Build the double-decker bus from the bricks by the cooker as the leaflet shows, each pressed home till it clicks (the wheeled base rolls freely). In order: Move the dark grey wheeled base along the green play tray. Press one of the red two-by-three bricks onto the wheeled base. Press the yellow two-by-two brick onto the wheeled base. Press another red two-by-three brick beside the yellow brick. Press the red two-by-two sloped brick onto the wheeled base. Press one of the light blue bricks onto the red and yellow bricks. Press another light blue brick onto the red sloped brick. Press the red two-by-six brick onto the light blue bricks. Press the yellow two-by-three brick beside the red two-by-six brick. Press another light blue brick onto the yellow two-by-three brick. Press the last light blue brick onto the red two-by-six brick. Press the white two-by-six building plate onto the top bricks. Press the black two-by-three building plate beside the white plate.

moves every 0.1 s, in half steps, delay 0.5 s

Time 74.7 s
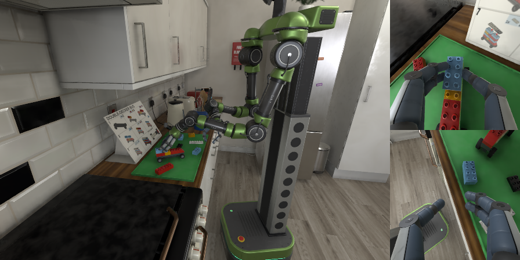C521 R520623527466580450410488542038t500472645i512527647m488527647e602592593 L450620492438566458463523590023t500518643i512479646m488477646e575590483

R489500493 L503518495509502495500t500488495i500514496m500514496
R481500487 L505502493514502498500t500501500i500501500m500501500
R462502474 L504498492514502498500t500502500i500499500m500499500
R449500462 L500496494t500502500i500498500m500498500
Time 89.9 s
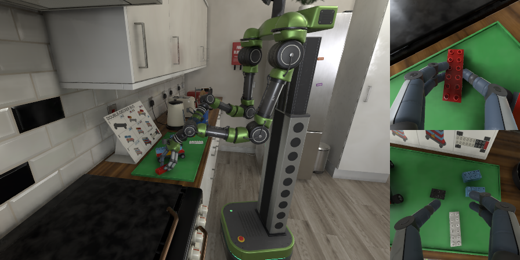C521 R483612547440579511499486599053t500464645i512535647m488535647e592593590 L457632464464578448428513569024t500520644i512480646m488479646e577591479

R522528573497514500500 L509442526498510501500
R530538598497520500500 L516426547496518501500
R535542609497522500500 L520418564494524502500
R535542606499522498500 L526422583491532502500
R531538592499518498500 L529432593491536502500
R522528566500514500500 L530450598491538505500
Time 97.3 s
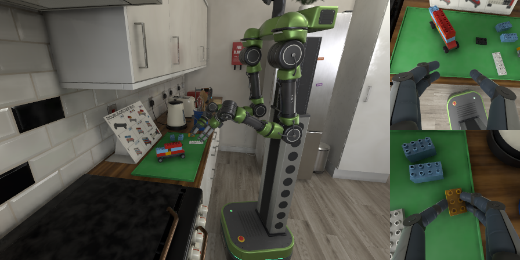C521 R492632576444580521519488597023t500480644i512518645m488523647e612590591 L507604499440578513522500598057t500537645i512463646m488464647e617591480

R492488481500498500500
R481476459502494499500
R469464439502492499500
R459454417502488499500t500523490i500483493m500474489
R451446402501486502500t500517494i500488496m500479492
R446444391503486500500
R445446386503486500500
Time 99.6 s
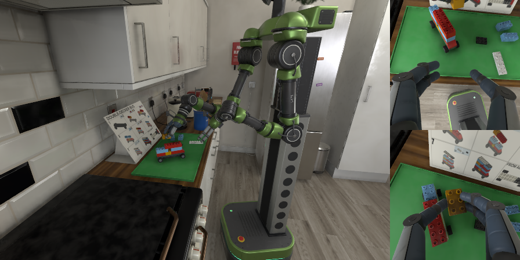C521 R454604501439579507486481597023t500480644i512518645m488523646e552581561 L507604498440579513521500598057t500537645i512463646m488464647e617591480

R501520502
Rt500520492i500486495m500477491
Rt500517494i500489496m500480492
hold
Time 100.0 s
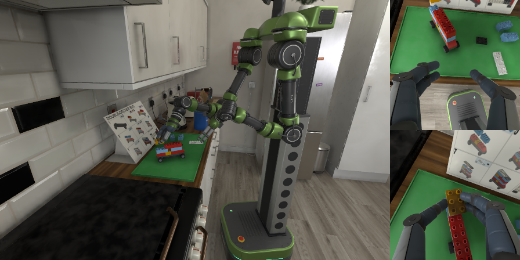C521 R448608489439579504481480596023t500480644i512518645m488523646e547577556 L507604498440579513521500598057t500537645i512463646m488464647e618591480

hold
hold
hold
hold
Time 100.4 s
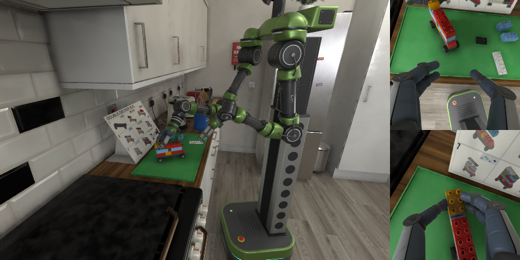C521 R448611489438579503481481596023t500480644i512518645m488523646e547577556 L507604498440579513521500598057t500537645i512463646m488464647e618591480

hold
R508502504498496504500
R514504507495492510500
R515506508495492512500
R513506510496492511500
R508504506496494508500
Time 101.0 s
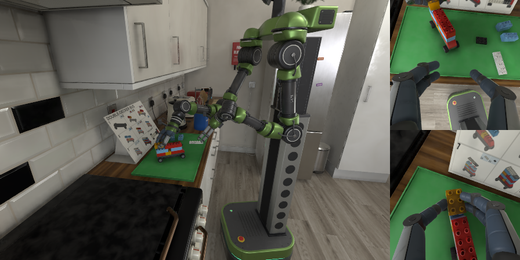C521 R448611489438579503481481596023t500479644i512518645m488522646e547577556 L507604498440579513521500598057t500537645i512463646m488464647e617591480

R507506505
R503506503
R501506502
R501508502
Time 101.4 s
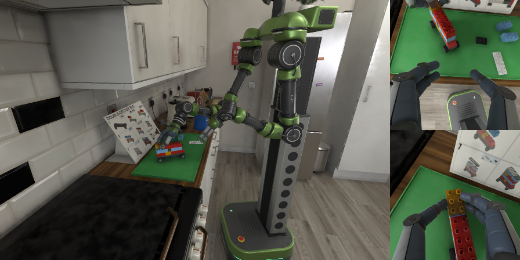C521 R450612490434575499478482596023t500479644i512518645m488522646e550580559 L507604498440579513521500598057t500537645i512463646m488464647e617591480

R503510500
R504516502503500500500
R506524500507500502500t500519492i500488496m500479491
R506534500508500501500t500522490i500486495m500476490
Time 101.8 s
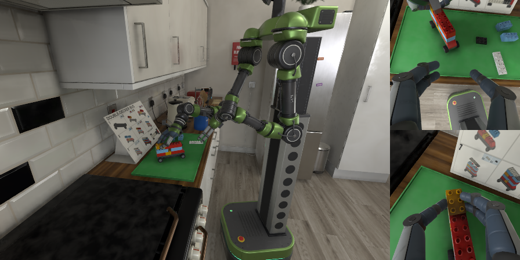C521 R450613490433574497477482596023t500479644i512518645m488522646e552581560 L507604498440579513521500598057t500537645i512463646m488464647e617591480

R504540499508500501500t500525489i500483494m500474489
R503534500t500526487i500480492m500476492
hold
Rt500525488
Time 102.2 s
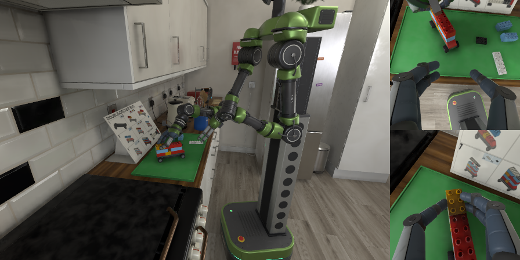C521 R450614490432573498477481595023t500480644i512518645m488522646e552581560 L507604499440579513521500598057t500537645i512463646m488464647e617591480

L497500500
R504532505
hold
hold
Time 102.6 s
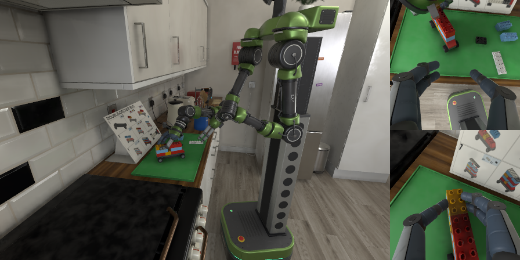C521 R450615490430571500478478595023t500482643i512520645m488524646e552581559 L507604499440579513521500598057t500537645i512463646m488464647e617591480

R504516505496498493500t500515494i500487496m500484495
R504502507492498491500t500503499i500497499m500497499
R501498507491500492500t500499500i500501500m500501500
R500498506t500498500i500503500m500502500
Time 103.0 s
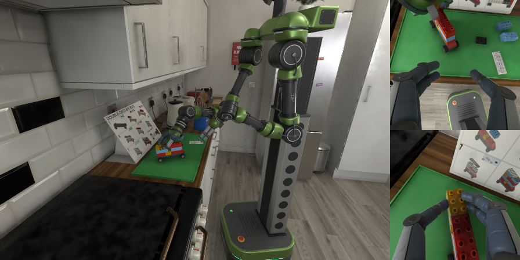C521 R450615490430571501478478595023t500482643i512520645m488524646e552581559 L507604499440579513521500598057t500537645i512463646m488464647e617591480

R501498504497500497500t500497500i500504501m500503500
R504496505t500501500i500501501m500501500
R504486505t500492501i500509501m500507500
R504474505t500482502i500514501m500511500
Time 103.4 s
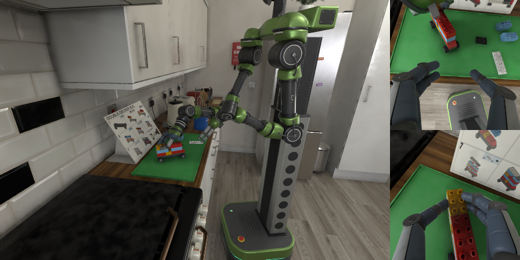C521 R450615490432573498477481595025t500480643i512520645m488525646e552581560 L507604498440579513521500598057t500537645i512463646m488464647e617591480

R510454512t500479501
R519436523t500489501i500508500
R540436550t500497501i500504500m500502500
R559448576t500501501
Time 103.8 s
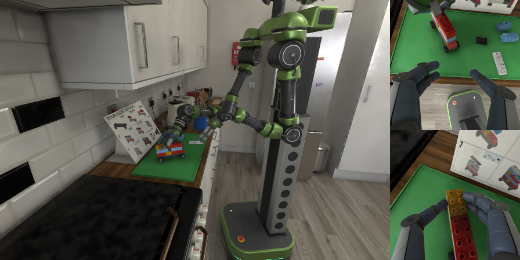C521 R450615490433574497477482596032t500477643i512524646m488528646e552581560 L507604498440579513521500598057t500537645i512463646m488464647e617591480

R574474597
R582496606t500501500
R585518609
R585530609
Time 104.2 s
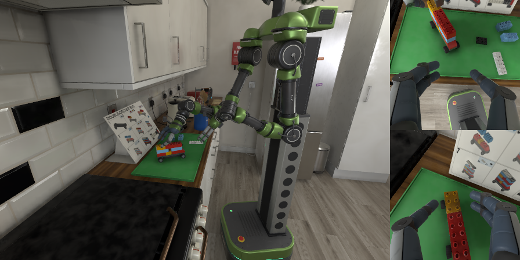C521 R453606493433574497477482596060t500460645i512537646m488538646e553582562 L507604498440579513521500598057t500537645i512463646m488464647e617591480

R583538608
R582542606 L501500502
R581544604 L498502507500504500500
R581546604 L494506518500508500500
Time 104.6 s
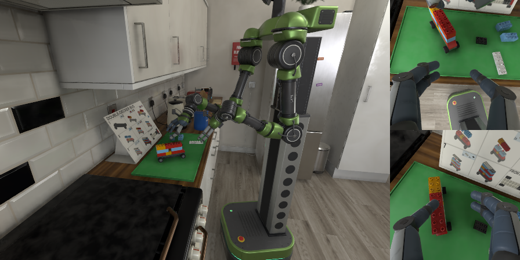C521 R465603510433574497476482596060t500461646i512538647m488538646e566589573 L507604498440579513522500598057t500537645i512463646m488464647e617591480

R581546604 L483510536498516501500
R581546602 L474516553496522501500
R578544601 L463522574496532501500
R577540597 L456528587496538501500
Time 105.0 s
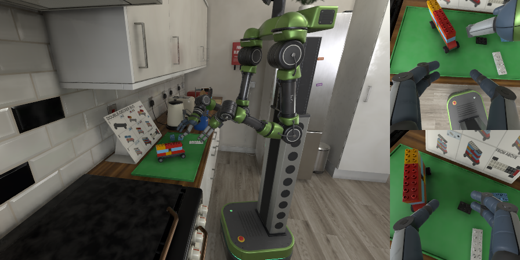C521 R479610528433574497476483596060t500461646i512538647m488538646e584593586 L507604499440579514522500598057t500537645i512463646m488464647e617591480

R568532586 L449530598497544503500
R558522571 L448528602495544504500
R541512552 L449528604497546505500
R528508534 L449528604497546505500
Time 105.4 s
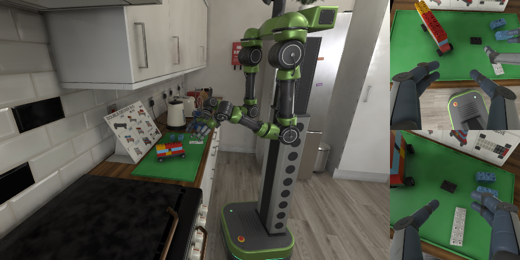C521 R493619547433574497476483596060t500461646i512538647m488538646e604592594 L502607508442579520535502593057t500537645i512463646m488464647e611592478

R516504518 L448528602498546504500
L446528603497546503500
L448528602497546505500
L448528602497546505500
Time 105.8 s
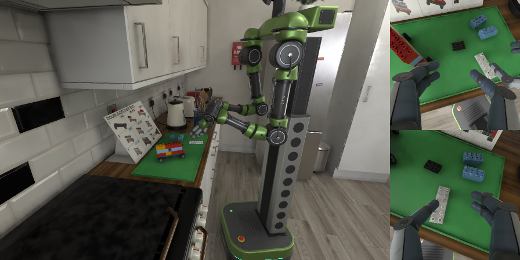C521 R502622558433574497476483596060t500461646i512538647m488538646e619588595 L494612523446578531555505583057t500537645i512463646m488464647e596593478

L451528600497544505500
L453526595498542504500
L459522582498536504500
L468518567500530503500
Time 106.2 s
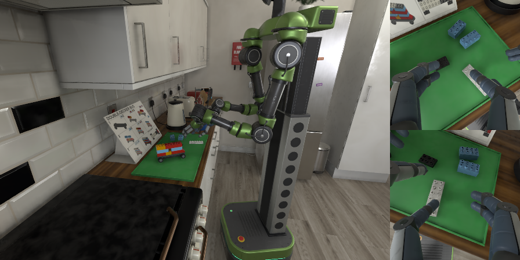C521 R504623560433574497477482596060t500461646i512538647m488538646e621587594 L485617541454578543575508566057t500537645i512463646m488464647e578591483

L476512546500520503500
L486508530500514503500
L493504514
L500500506
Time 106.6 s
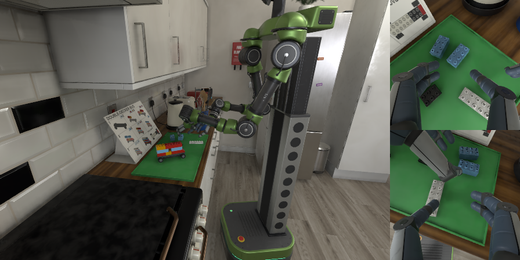C521 R504623560433574497477482596060t500461646i512538647m488538646e622587594 L477622557464578552589511545057t500537645i512463646m488464647e562585491

hold
hold
hold
hold
